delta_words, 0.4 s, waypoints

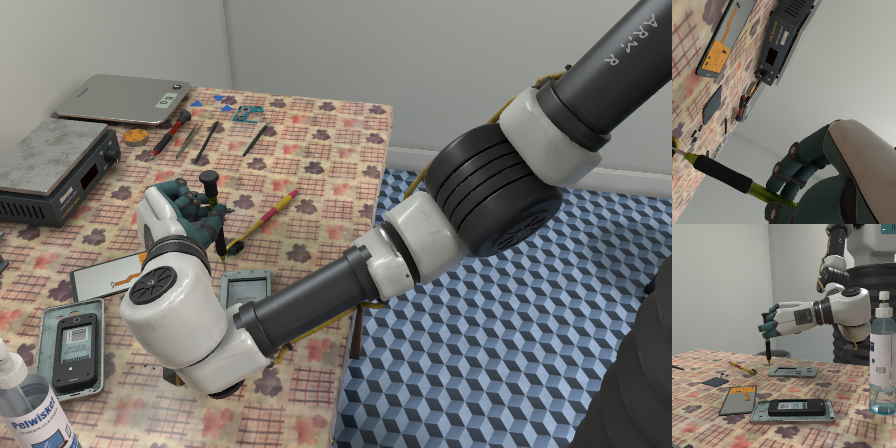R -148 448 555, 44 21 87, -89 0 45, 4, tips 15 37 124, 24 57 125, 6 57 125, -10 37 58, -21 40 53. Camera 577, 1 65 76, 100 -1 0

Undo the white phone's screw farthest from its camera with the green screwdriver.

R down 3 cw 7 close 4t503527488i498487495m499485492r500500500l500500500
